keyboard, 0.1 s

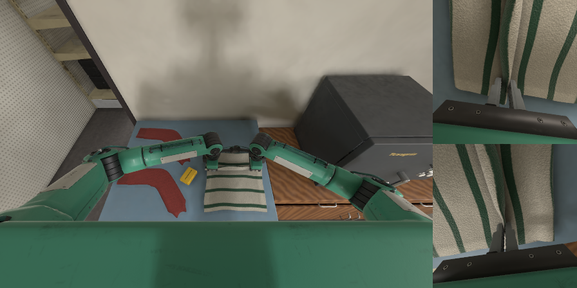R 175 719 367, 0 100 1, 5 -1 100, 4. L -15 717 366, 1 100 -1, -4 -1 -100, 15. Base. Head 0 54. Camera 1569, 0 81 58, 100 0 0

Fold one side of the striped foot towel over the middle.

R> r2 s4 z35 L> r2 s3 z25
